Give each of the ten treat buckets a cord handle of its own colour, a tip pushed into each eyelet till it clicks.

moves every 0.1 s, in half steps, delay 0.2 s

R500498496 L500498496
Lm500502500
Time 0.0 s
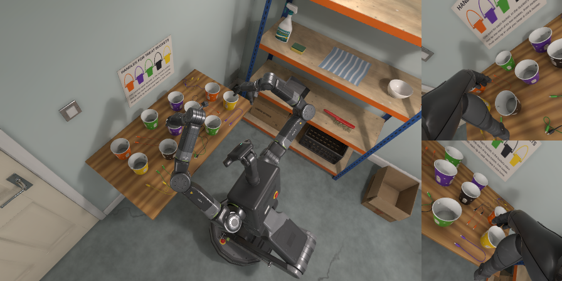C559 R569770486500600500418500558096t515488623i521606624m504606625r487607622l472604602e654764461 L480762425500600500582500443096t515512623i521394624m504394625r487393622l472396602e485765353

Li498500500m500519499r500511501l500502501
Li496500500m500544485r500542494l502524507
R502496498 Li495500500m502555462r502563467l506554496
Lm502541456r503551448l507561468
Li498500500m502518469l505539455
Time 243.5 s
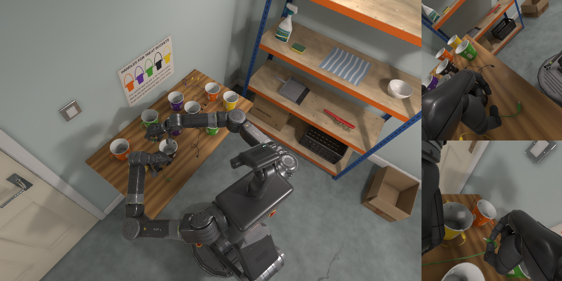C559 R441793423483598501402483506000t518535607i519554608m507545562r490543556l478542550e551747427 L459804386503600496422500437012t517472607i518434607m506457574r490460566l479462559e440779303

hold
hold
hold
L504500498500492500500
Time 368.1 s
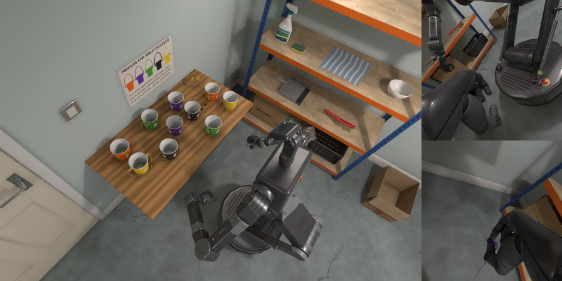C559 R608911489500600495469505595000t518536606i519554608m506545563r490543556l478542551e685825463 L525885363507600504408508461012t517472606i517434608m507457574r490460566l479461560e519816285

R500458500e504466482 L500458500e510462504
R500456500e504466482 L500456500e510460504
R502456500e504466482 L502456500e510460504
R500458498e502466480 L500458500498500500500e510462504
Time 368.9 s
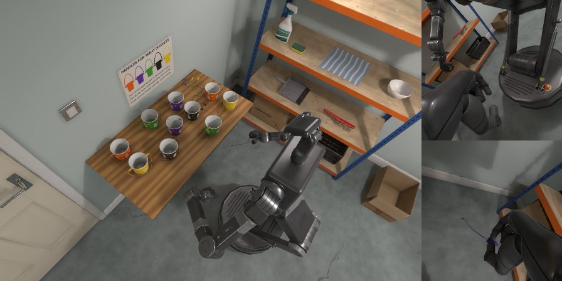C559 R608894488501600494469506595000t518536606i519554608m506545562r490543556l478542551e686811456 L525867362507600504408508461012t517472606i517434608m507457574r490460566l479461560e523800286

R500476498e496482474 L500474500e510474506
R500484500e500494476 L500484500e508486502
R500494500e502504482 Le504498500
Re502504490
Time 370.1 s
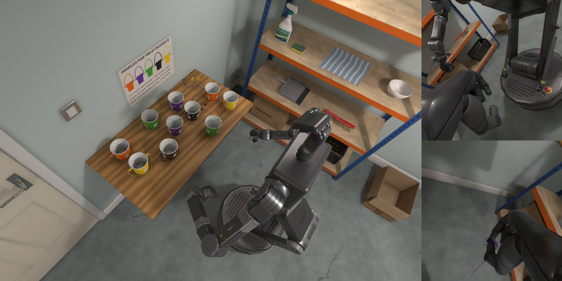C559 R609888488502600494469506595000t518536606i519554608m506545562r490543556l478542551e686807449 L526861362508600504408508461012t517472606i517434608m507457574r490460566l479461560e525793287

hold
hold
hold
hold
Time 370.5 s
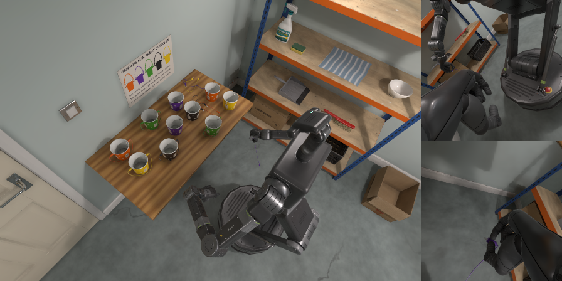C559 R609888488502600494469506595000t518536606i519554608m506545562r490543556l478542551e686806449 L526861362508600504408508461012t517472606i517434608m507457574r490460566l479461560e525793287

hold
hold
hold
hold
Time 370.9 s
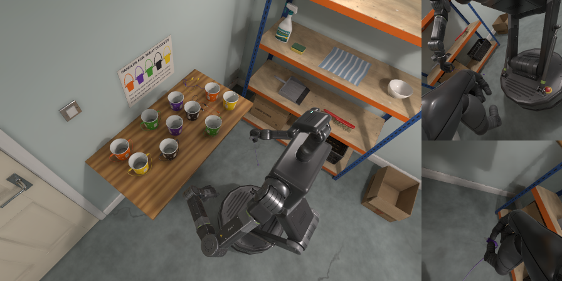C559 R609888488502600494469506595000t518536606i519554608m506545562r490543556l478542551e686806449 L526861362508600504408508461012t517472606i517434608m507457574r490460566l479461560e525793287

hold
hold
hold
hold
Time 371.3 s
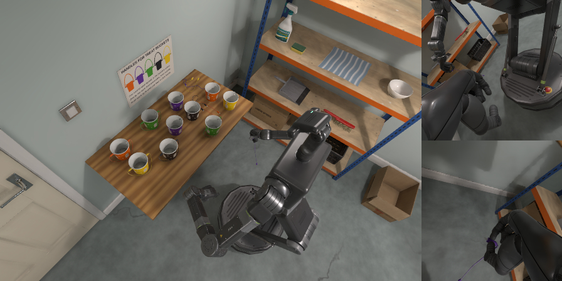C559 R609887488502600494469506595000t518536606i519554608m506545562r490543556l478542551e686806449 L526861362508600504408508461012t517472606i517434608m507457574r490460566l479461560e525793287

hold
hold
hold
hold
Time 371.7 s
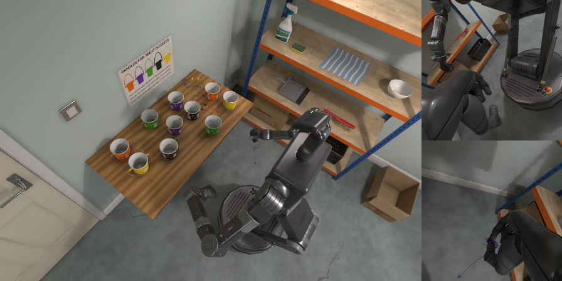C559 R609887488502600494469506595000t518536606i519554608m506545562r490543556l478542551e686806449 L526861362508600504408508461012t517472606i517434608m507457574r490460566l479461560e525793287

hold
hold
hold
hold
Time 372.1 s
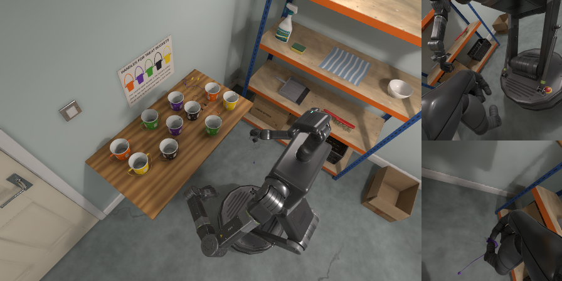C559 R609887488502600494469506595000t518536606i519554608m506545562r490543556l478542551e686806449 L526861362508600504408508461012t517472606i517434608m507457574r490460566l479461560e525793287

hold
hold
R500492500500498500500 L498498500
R498484500500496500500 L496494498500498500500
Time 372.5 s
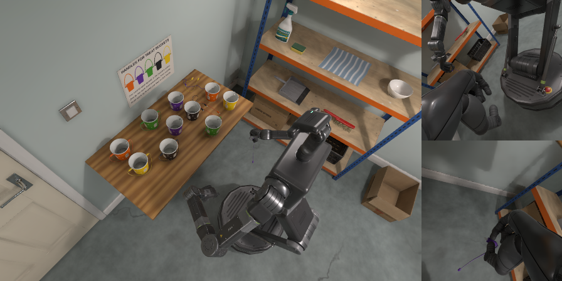C559 R609887488502600494469506595000t518536606i519554608m506545562r490543556l478542551e686806449 L526861362508600504408508461012t517472606i517434608m507457574r490460566l479461560e525793287

R496474500500494500500 L494490498
R494466498498492500500t501513494i503486489 L494486498498496500500
R492456498498490500500 L494484498498496500500
R490444498500488500500 L492480496500494500500
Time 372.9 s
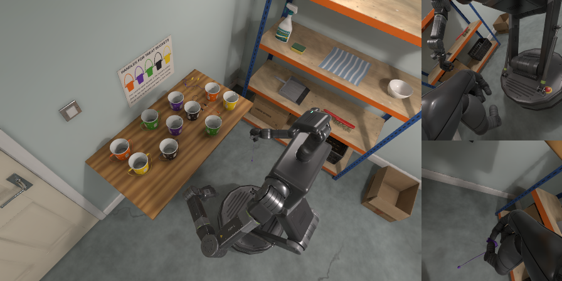C559 R608884488502600494466506594000t518536606i519554608m506545562r490543556l478542551e687805450 L525860362507600504409508460012t517472606i517434608m507457574r490460566l479461560e525793287

R490434498500486500500 L488476494500494500500
R488424496498484498500 L486472494498492500500
R488414496498480498500 L486468494498492500500
R484404496498478500500e515440552 L486466492498490500500
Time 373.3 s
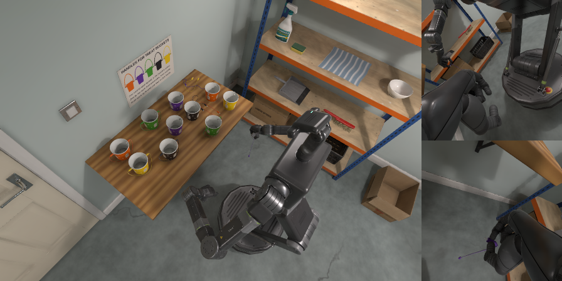C559 R607873488502600494459506591000t518536606i519554608m506545562r490543556l478542551e690800454 L523856361507600503410508456012t517472606i517434608m507457574r490460566l479461560e525791285

R484396496498476500500e513432556 L484462492498490500500
R482390494498474498500e507426558 L482460490498488500500
R482384494500474498500e503420558 L482458492500488500500
R480384494500474500500 L482458490498488500500
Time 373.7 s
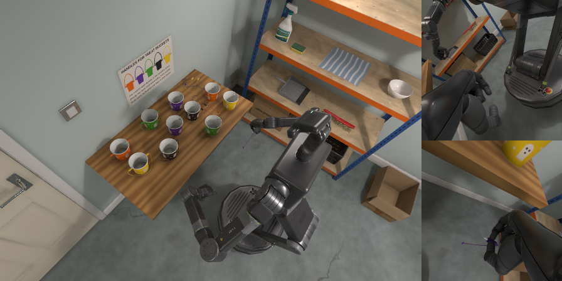C559 R603851486504600494443508582000t518536606i519554608m506545562r490543556l478542551e693785467 L520848359507600502414507449012t517472606i517434608m507457574r490460566l479461560e524785281

R478386492498474500500 L484458490498490500500
R474388488498474500500 L480458490498490500500
R470390487498474500500 L482458492498488500500
R468392483500476500500 L482458492498488500500
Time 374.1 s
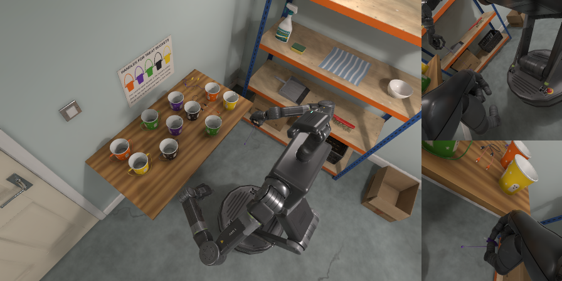C559 R600831485505600494431508572000t518536606i519554608m506545562r490543556l478542551e693773474 L517840357506600502418506444012t517472606i517434608m507457574r490460566l479461560e523781278

R464394479500478500500 L482458490498488500500
R460396475500476502500 L482458490498490500500
R456398473500476502500 L480458490498488500500
R453400471500478502500 L482458492498488500500
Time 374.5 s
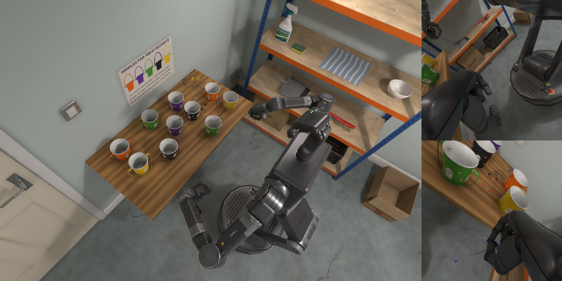C559 R592807480506600496419507558000t518536606i519554608m506545562r490543556l478542551e687766481 L513831355506600501423505436012t517472606i517434608m507457574r490460566l479461560e522775274

R449402467500478502500 L482458492498488500500
R445404465500478504500 L482458492498490500500
R441406463502480504500 L482460492500490500500
R441408459502480504500e385476534 L482460494500488500500
